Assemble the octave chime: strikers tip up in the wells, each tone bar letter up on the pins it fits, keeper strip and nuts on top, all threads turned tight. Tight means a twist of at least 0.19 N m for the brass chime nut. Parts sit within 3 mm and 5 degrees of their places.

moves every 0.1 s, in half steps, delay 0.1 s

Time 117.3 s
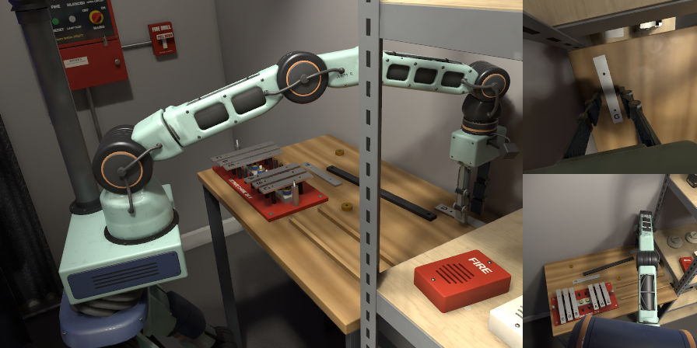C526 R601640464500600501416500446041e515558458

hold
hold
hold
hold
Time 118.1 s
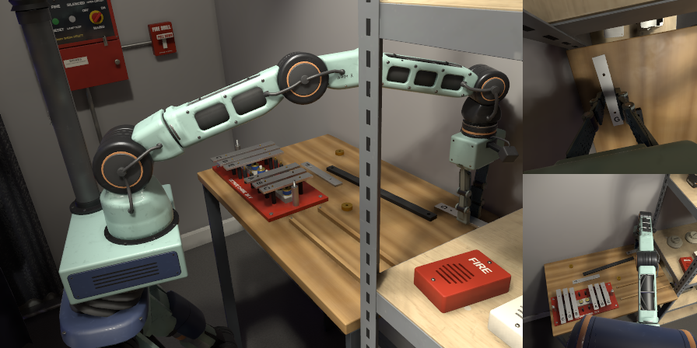C526 R601638465500600501416500446024e513554459

R431442541498478500500
R411458552500470500500
R403476554500462502500e432402513
R397488556500458504500
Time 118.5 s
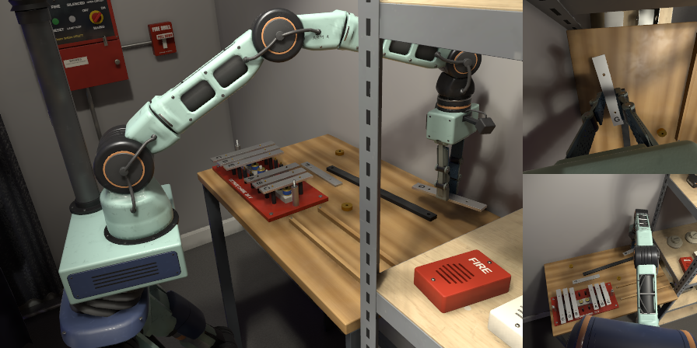C526 R585628474501600500427501431024e499530463

R397490558500456502500
R401492556500456502500
R399492558500456502500
R401492556500458504500
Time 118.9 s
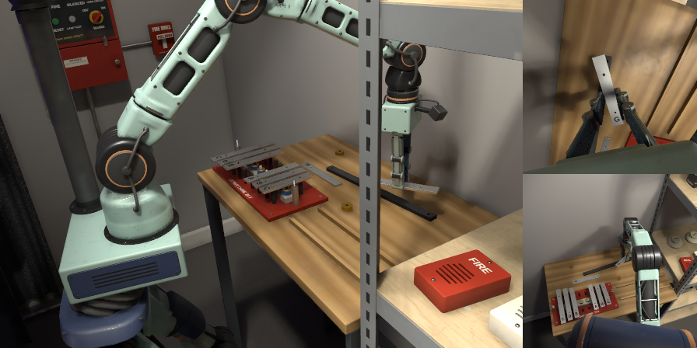C526 R563625486501600500454500411024e484515465

R401492558500458504500
R401492556500458502500
R399490556500458502500
R401490556500458502500
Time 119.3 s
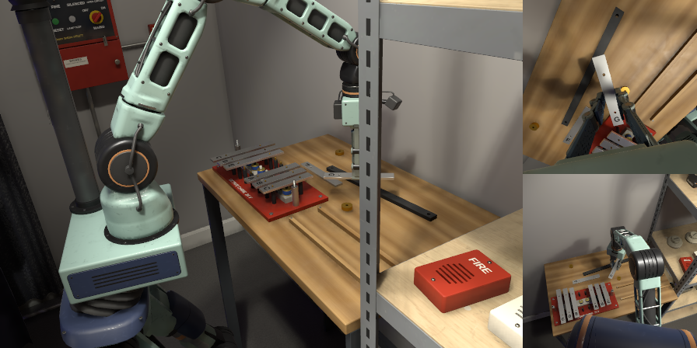C526 R541624498500600500484500401024e472507466

R401492558500456502500
R399492558500456502500
R401490556500458502500
R403490556500458502500
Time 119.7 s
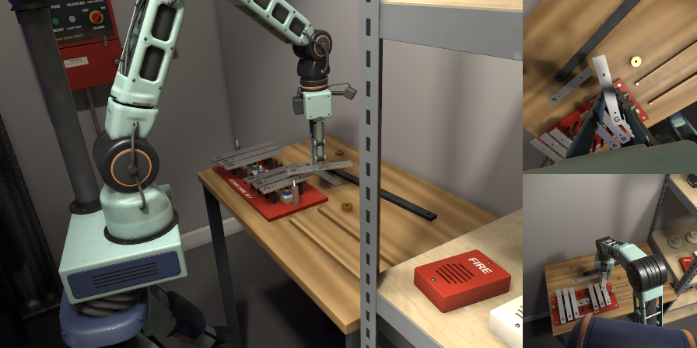C526 R519622511500600500517500402024e460502466

R401492556500460502500
R403496556500468502500
R411502552500478502500
R439516537500490502500
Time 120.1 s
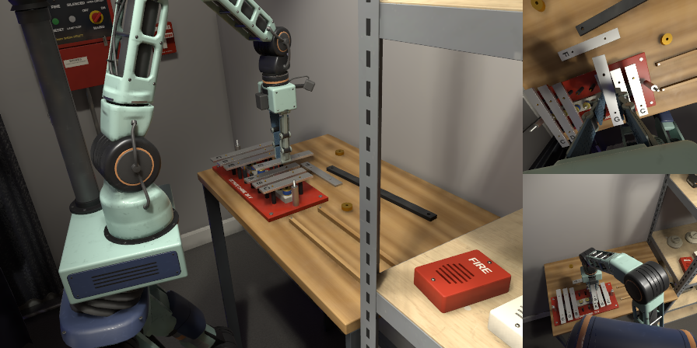C526 R498620522500600499543499410024e453500467

R468524519
R486520506502500502500
hold
hold
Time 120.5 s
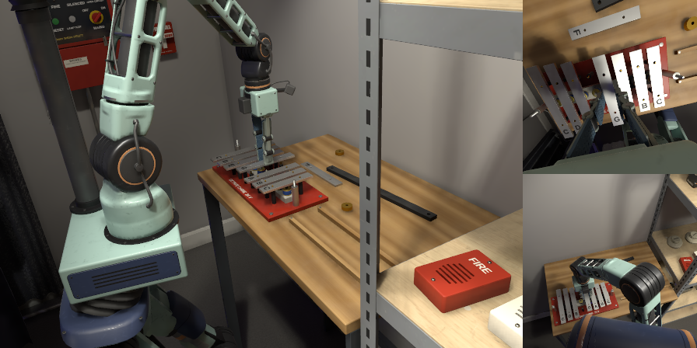C526 R491624526499600500545500411024e453500468

hold
R502502500
R500504500500500498500
R500506500
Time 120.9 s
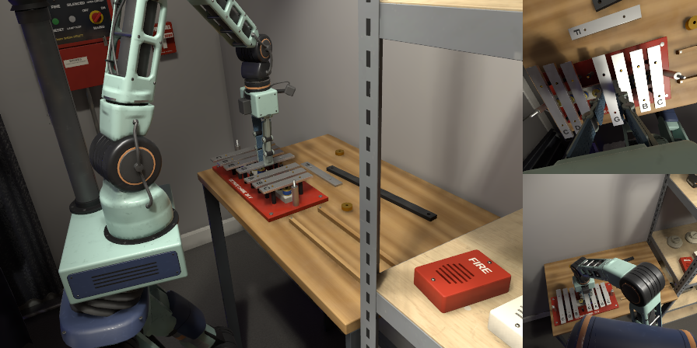C526 R491625526499600500545500411024e453500469

R500508500
R500512500
R500512500
R500508500
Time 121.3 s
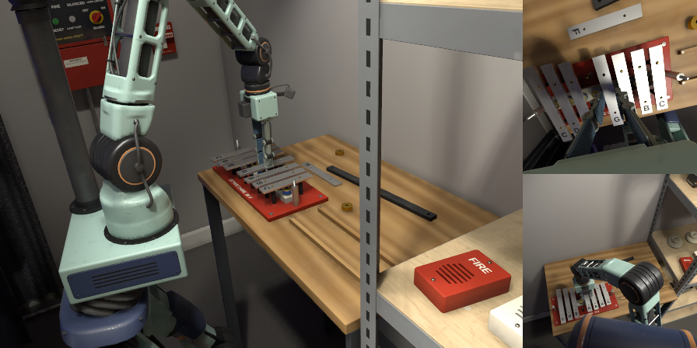C526 R491627526500600500545500411024e454501470

hold
hold
hold
R500498500500500500510
R500500500500500500507
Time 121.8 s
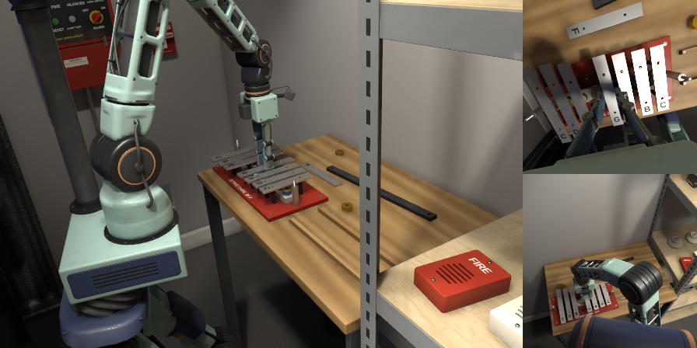C526 R491628526500600500545500411024e454501470

R500500500
hold
R506490500500502500500
R516472504500506500500
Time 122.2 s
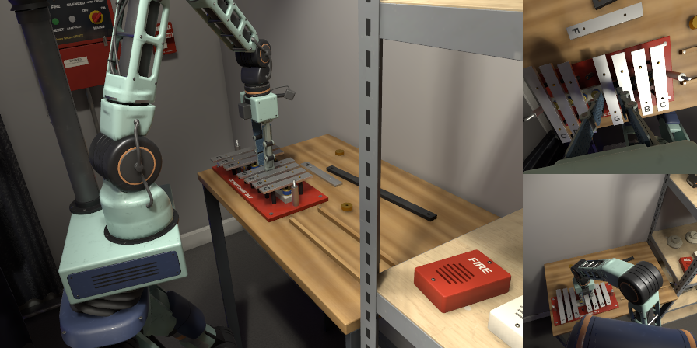C526 R491627526500600500545500411031e454501469

R534468509500524500500
R554480517500552500500
R566494521500572502500
R566502519500578500500
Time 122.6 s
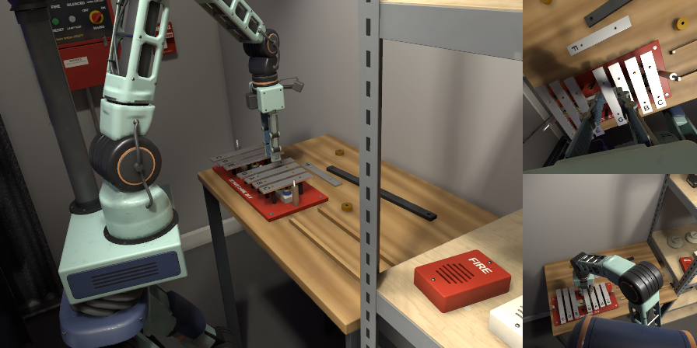C526 R500622529500600500519500402031e458503472

R564502517500580498500
R562504519500578498500
R564508519500580500500
R564514519502580500500
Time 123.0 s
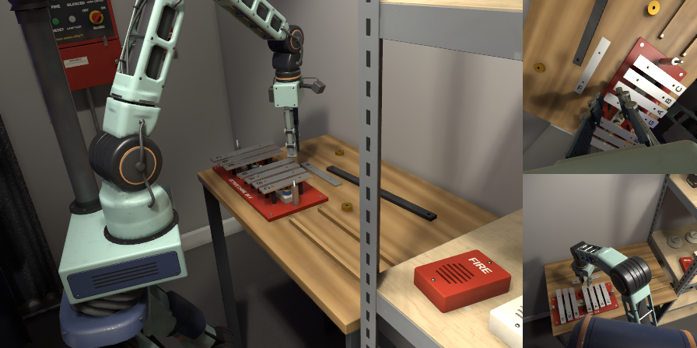C526 R514623533499600499460499408031e464508480

R558524517502576498500
R552536515500574498500
R540544513500560498500
R524544506500536498500
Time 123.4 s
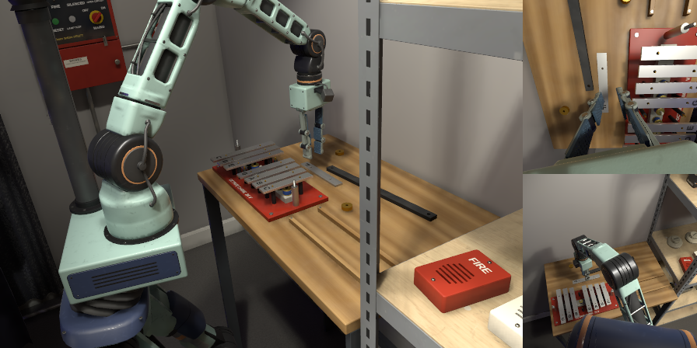C526 R526629537499600500417499444031e470515488

R508532502500516498500
R500516500
hold
hold
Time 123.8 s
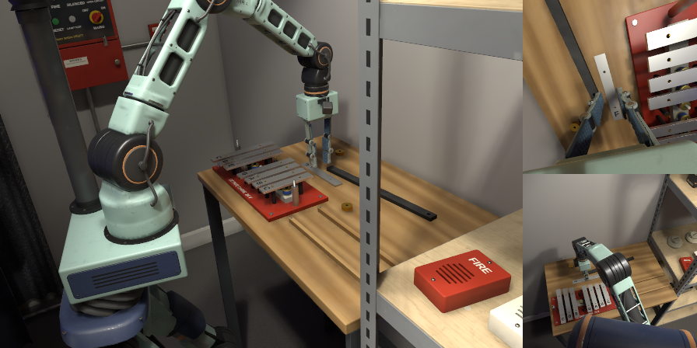C526 R528635537500600500411500454031e472517490

hold
R498516500502500500500
R498532500
R498534500
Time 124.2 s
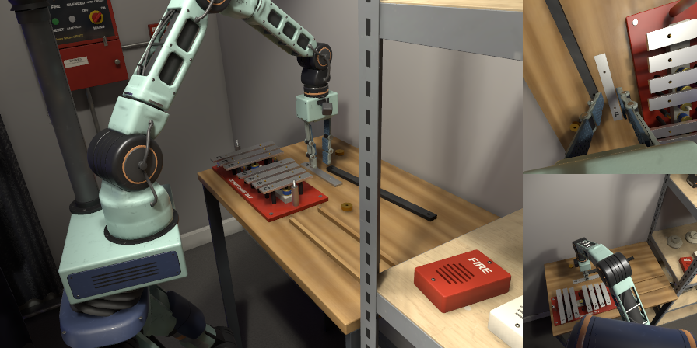C526 R528637537500600501411500454031e473518490

R500524500500500500485
R500512500
hold
hold
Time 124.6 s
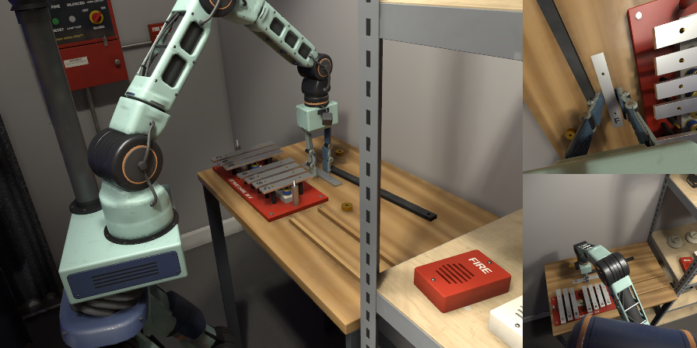C526 R528641537500600501411500454031e473519491

R500500500
hold
hold
hold
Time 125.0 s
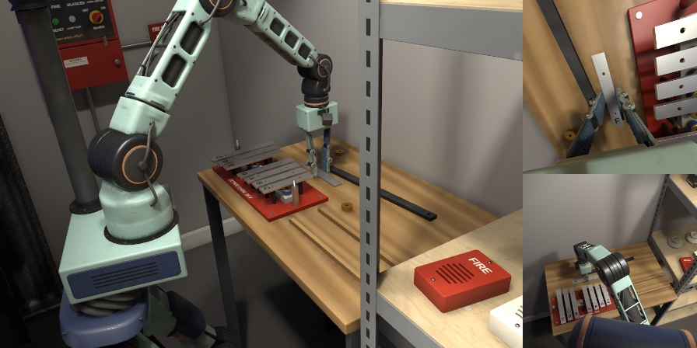C526 R528641537500600501411500454024e473519491

hold
hold
R500496500
R500476500
R498452500500498500500
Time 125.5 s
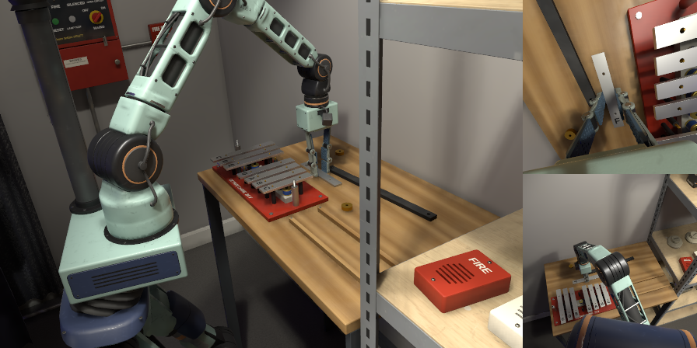C526 R528641537500600501411500454024e473519491

R488428500500486500500
R476416500500472500500
R458436497500452500500
R444464495498432500500
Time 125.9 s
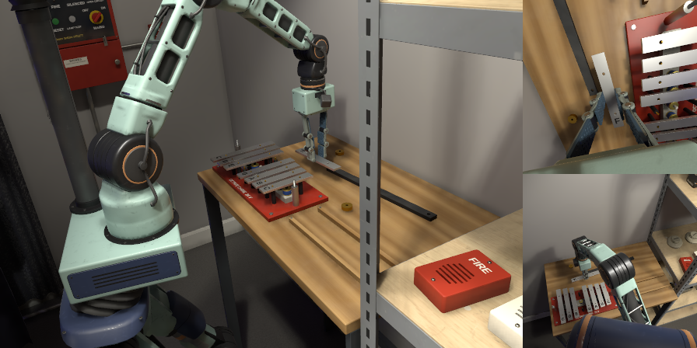C526 R524625537500600501419501441024e466511484

R436486495498424500500
R436492497498424502500
R434492497498424502500
R436492495500424502500
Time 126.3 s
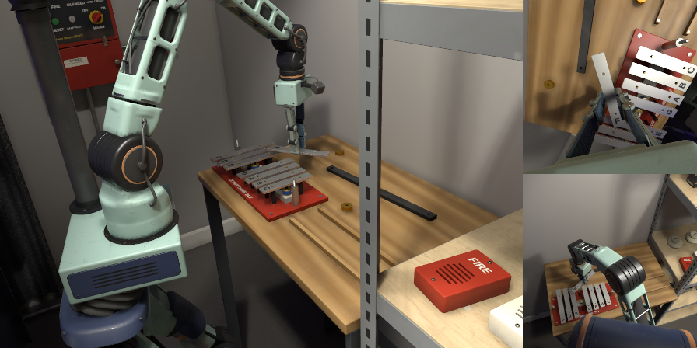C526 R511622536500600500464500407024e460506478

R434492495500424500500
R434494495500424500500
R432496497498428502500
R436500497498434502500
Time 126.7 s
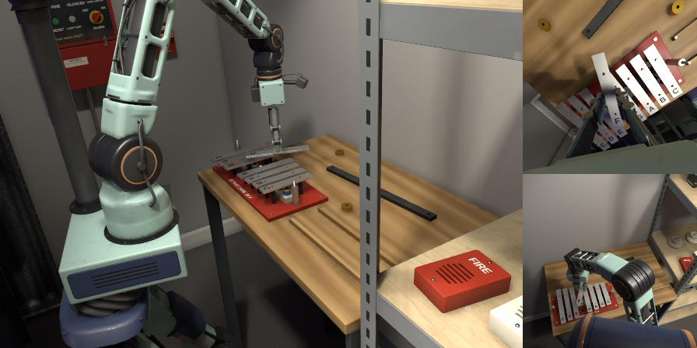C526 R496621535500600500521500402024e454502473

R454514497500458502500
R474526497500482502500
R490520500
hold
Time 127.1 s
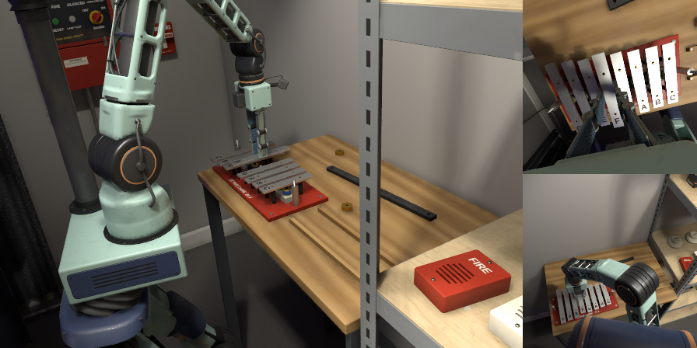C526 R487624534499600500546500411024e453501473

hold
R500500500
hold
R500502500
R500504498
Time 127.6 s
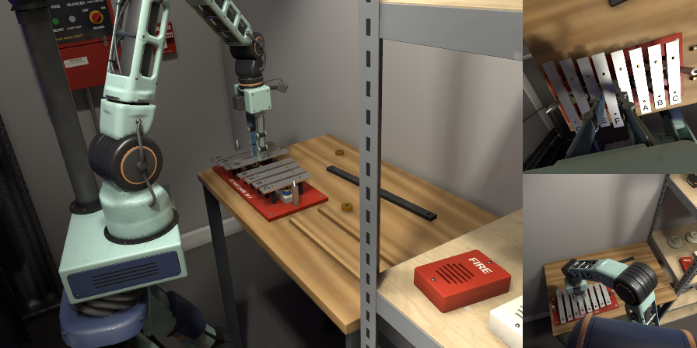C526 R487624534499600500545500411024e454502473

R502508498
R502508500
R500510500
R498512500
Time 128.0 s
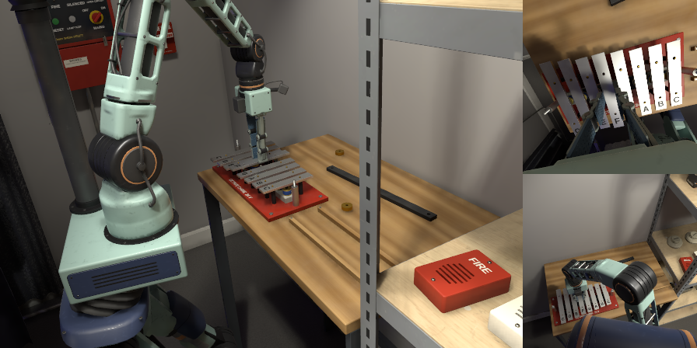C526 R487626534499600500545500411024e454502474

R500510500
hold
hold
R500498500
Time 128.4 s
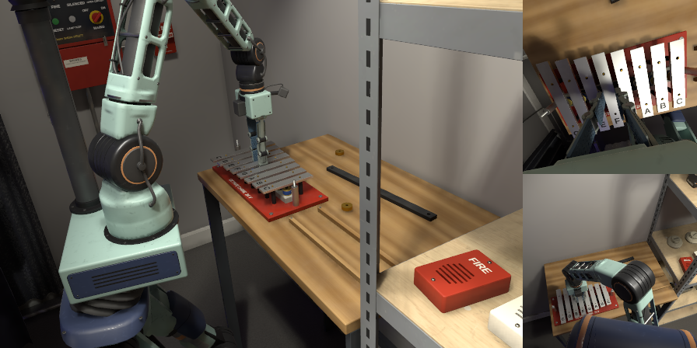C526 R487628534499600500545500411024e455502474

hold
R500500500502500500510
R500500500502500500507
hold
hold
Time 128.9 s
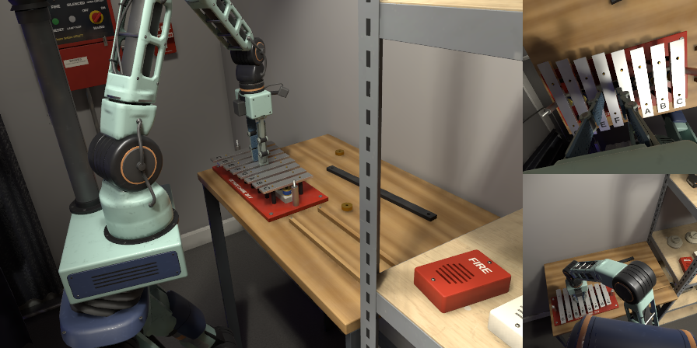C526 R487627534499600501545501411031e455502474

R500498500
R506484496
R520468494500504500500
R550470483500522500500
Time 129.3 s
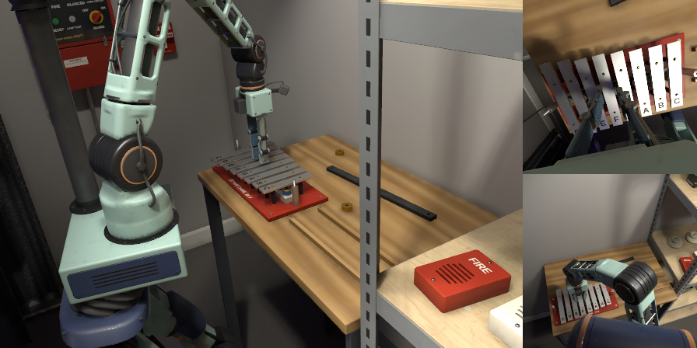C526 R489624533499600501545501410031e454501472

R583482474498542500507
R599490468498558500500
R601494468500568500500
R601498466500572500500
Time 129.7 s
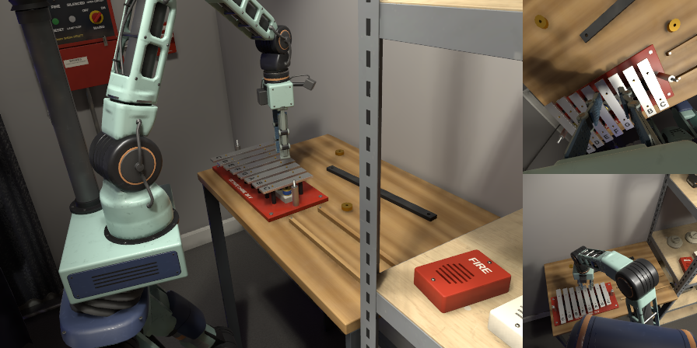C526 R509621527499600500506500400038e459503472

R601498466500572500500
R601498468500572498500
R599498468500572498500
R601498468500572498500
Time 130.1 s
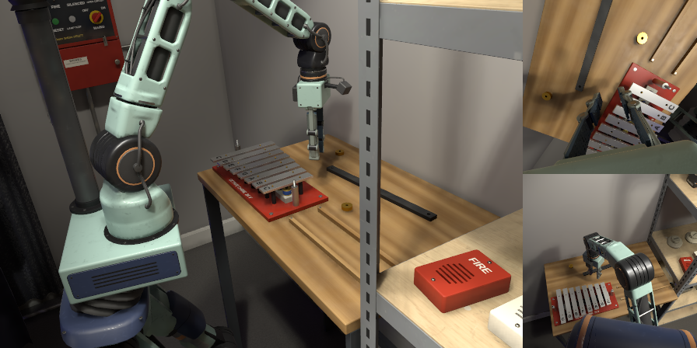C526 R531620520499600500453500412038e469508475

R601500468500570498500
R597502470500562498500
R589508472500550498500
R562516481500530498500
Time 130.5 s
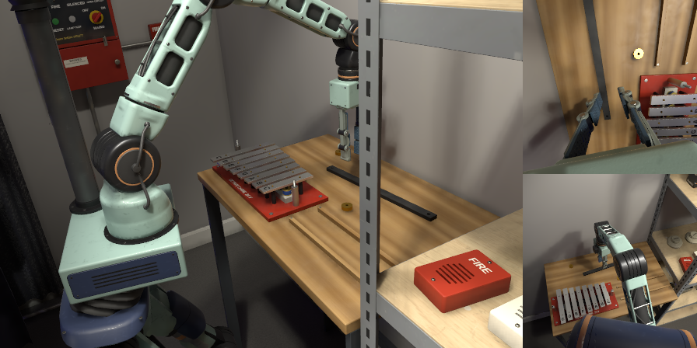C526 R552621514499600501418500443038e479516478

R532520489
R512514496500502498500
hold
hold
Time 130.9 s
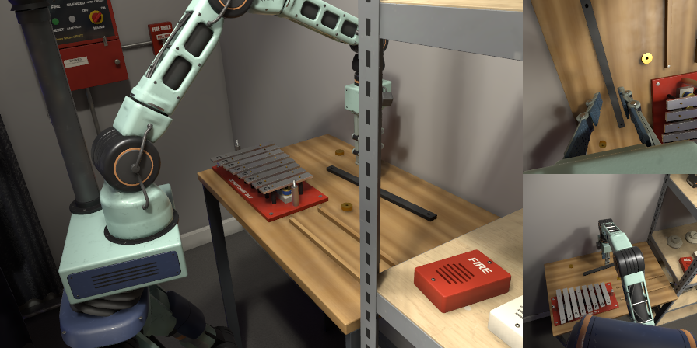C526 R556624512500600501415500447038e483519479

hold
R504514490
R510532480500498500500
R517548472
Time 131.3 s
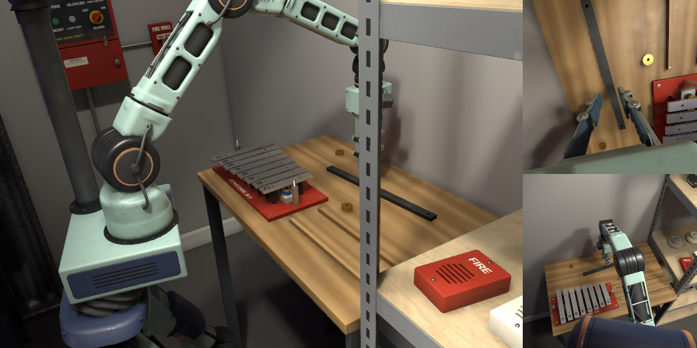C526 R557627510500600500415500447038e484520479

R517554472
R510552484
R504546494
R500534500
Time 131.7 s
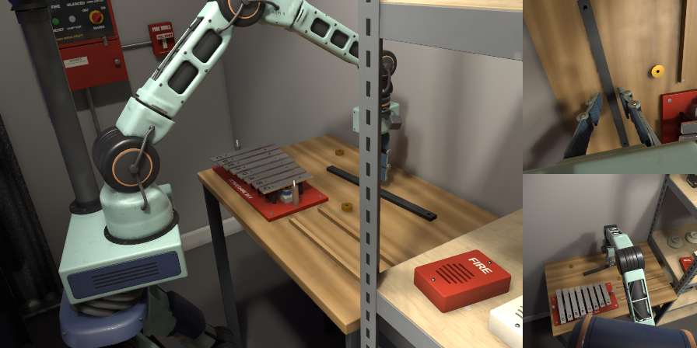C526 R560638507500600501416500446038e489524479

R500522500500500500475
R500510500
R500504500
hold
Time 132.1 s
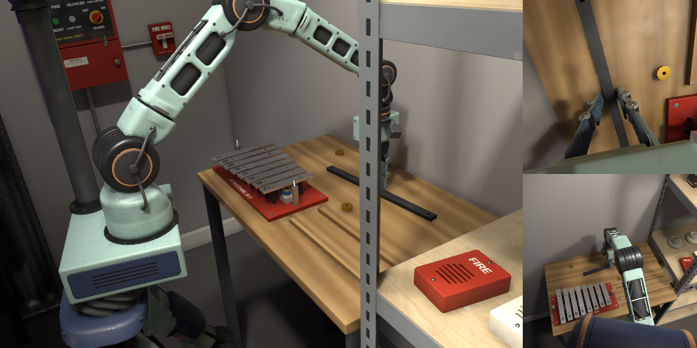C526 R560641506500600501416500446021e490526479

hold
hold
R498496500
R496476502
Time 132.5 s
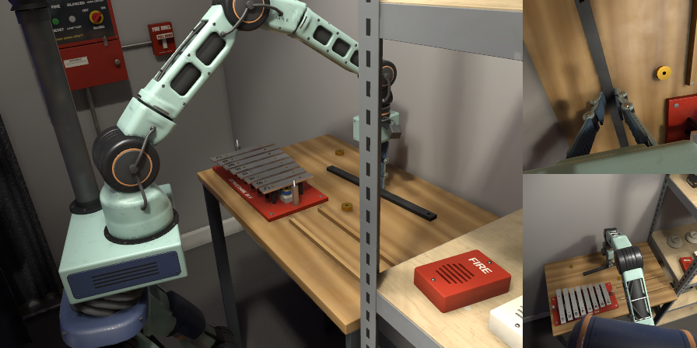C526 R559641506500600501416500446021e489525479

R488450504
R460434513500502500500e458456487
R429434525500504500500
R407446532500504500500
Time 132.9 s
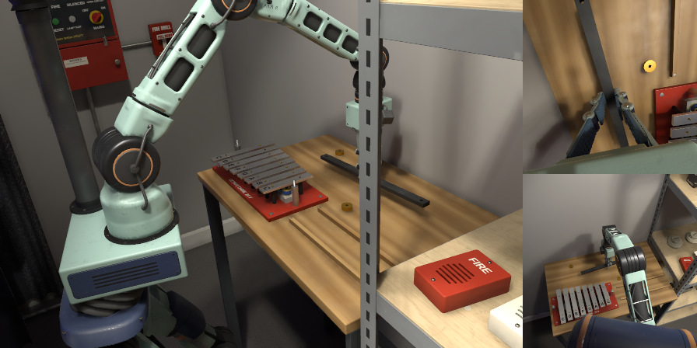C526 R551629509500600501415501448021e480517477

R397464536500504502500
R393474536500504502500
R393476538498504502500
R395476536498504502500
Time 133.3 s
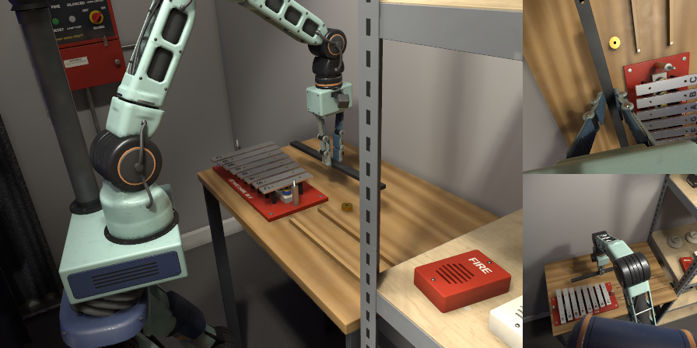C526 R528622517501600501413501450021e465507476

R395478536500504502500
R393478536500504502500
R393480538500504502500
R397484536500504502500
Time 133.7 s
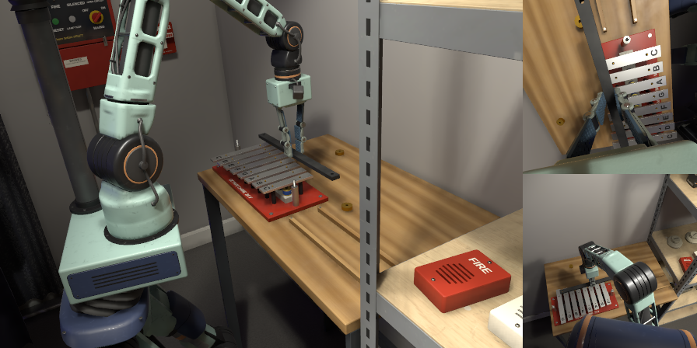C526 R505618525500600500412501453021e451501472

R403490532
R434506523
R464520513
R488518506
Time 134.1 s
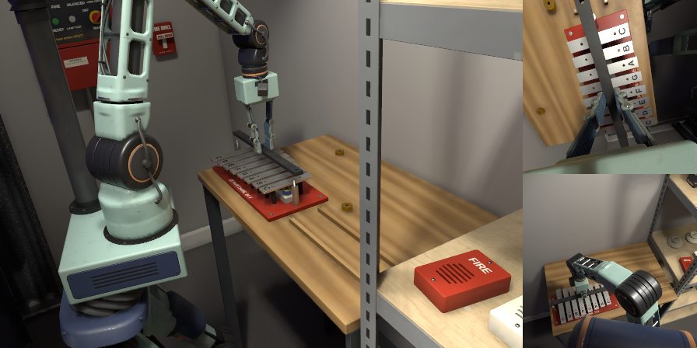C526 R490618530500600500411500454021e446499471

hold
hold
hold
hold
R500502500
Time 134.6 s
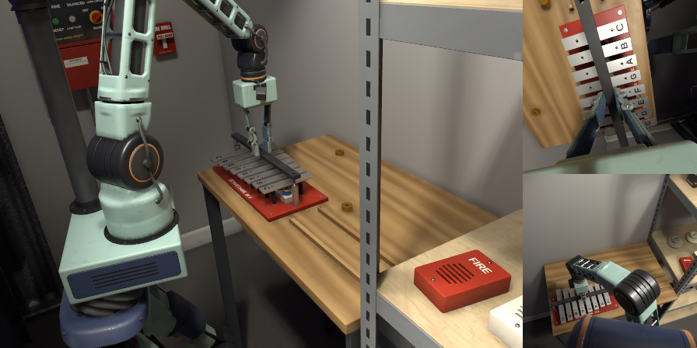C526 R489619530500600500411500454021e446499472

R498506500502500500500
R498508500
R500506500
R500510500
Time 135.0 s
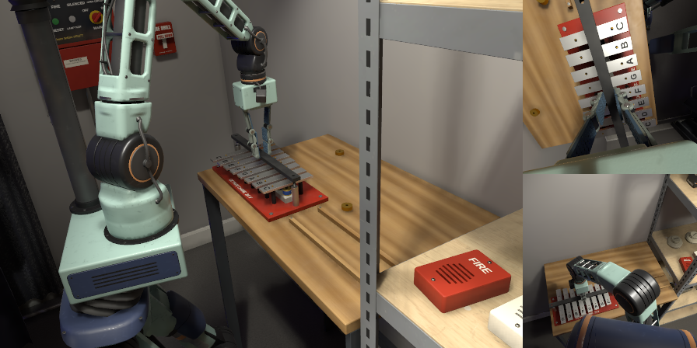C526 R489621530500600501411500454021e446500472

R500516500
R500516500
R500514500
R500510500
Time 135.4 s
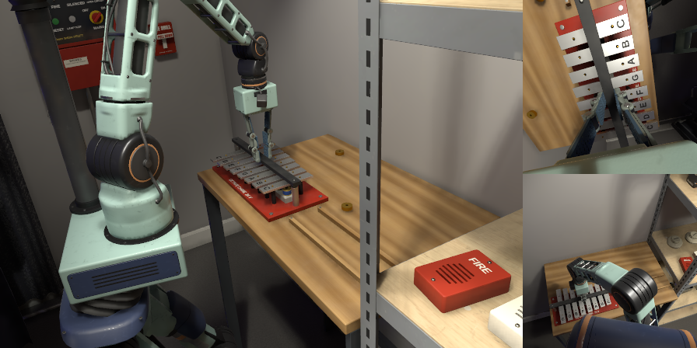C526 R489624530500600501411500454021e448500474

hold
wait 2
R500502500
R500506500500500500511
hold
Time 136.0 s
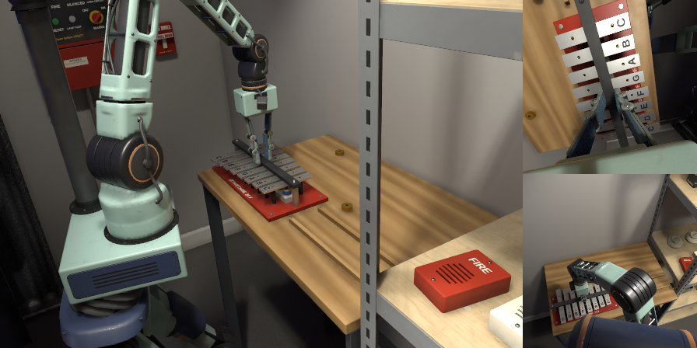C526 R489625530500600501411500454021e448501474

hold
hold
R500496498
R506482494
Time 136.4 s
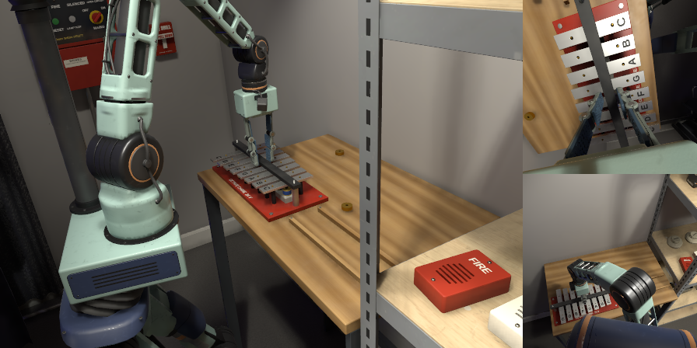C526 R489625530500600501411500454032e448501474

R518468484500496500500
R543472463500474500500
R567484441498450500511
R577494432498436500500
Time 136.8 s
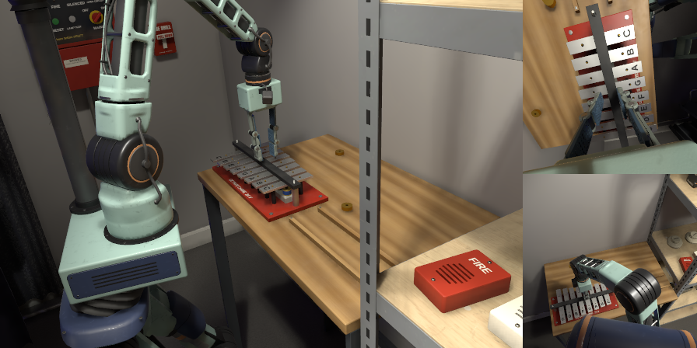C526 R496620524500600501418500443032e449499469

R577498432500428500500
R575500434500424498500
R575500434498422498500
R575500434498422498500
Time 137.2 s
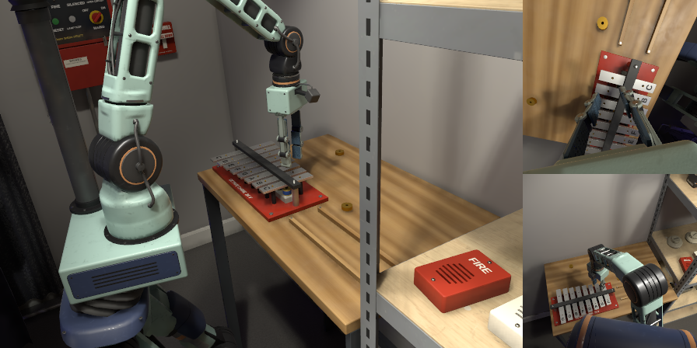C526 R513620510500600501459501409043e455500466

R577502434498422500500
R575508434498424500500
R573520435500424498500
R563540445500432498500
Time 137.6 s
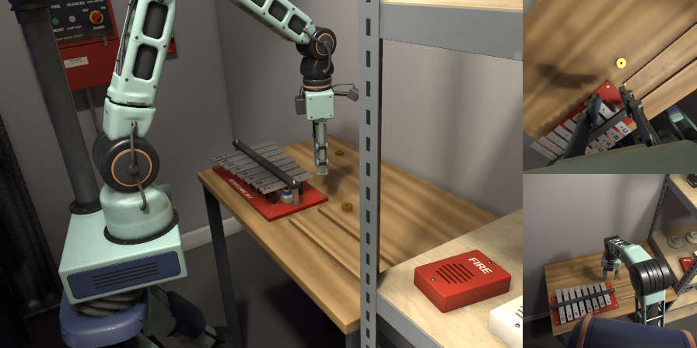C526 R530621495499600500516500401043e465503462

R549556457500444498500
R529558475498466500500
R512542492500488498500
R502522500500496498500
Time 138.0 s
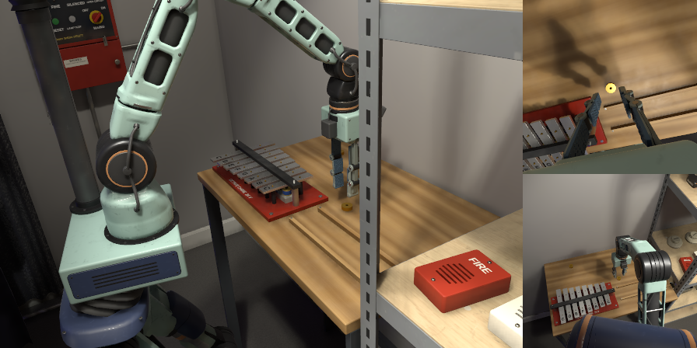C526 R539632487499600500548501412043e475508462

hold
R500500500
hold
R500502502
R500518500
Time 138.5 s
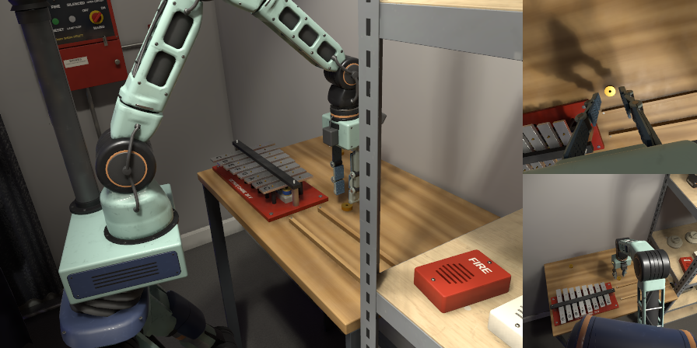C526 R539634487500600500548500413043e475508462

R500534500
R500536500
R500528500500502500475
R498514500
